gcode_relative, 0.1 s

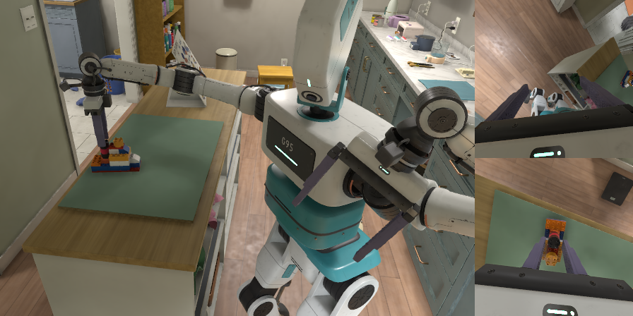R 514 -533 126, 0 1 -100, -36 -93 -1, 41. L 250 285 322, 35 -25 -90, 40 -83 39, 128. Base. Camera 637 645 770, -40 -74 -53, -89 45 4

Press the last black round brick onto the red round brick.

T1 G91 G1 X-3.4 Y2.2 Z13.7 A0.0 B0.0 C0.0 S70.4
